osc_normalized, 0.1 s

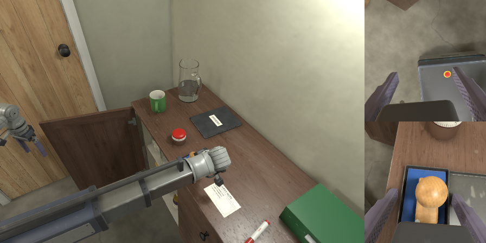R 546 -534 826, 41 42 -81, 71 -70 0, 80. L 460 169 781, 0 0 -100, 0 -100 0, 80. Camera 18 -635 1567, 70 19 -69, 26 -97 0

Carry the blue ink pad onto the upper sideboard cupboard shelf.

[-0.002, 0.003, -0.002, 0.000, 0.000, 0.000, -0.60, 0.000, 0.000, 0.000, 0.000, 0.000, 0.000, -1.00]
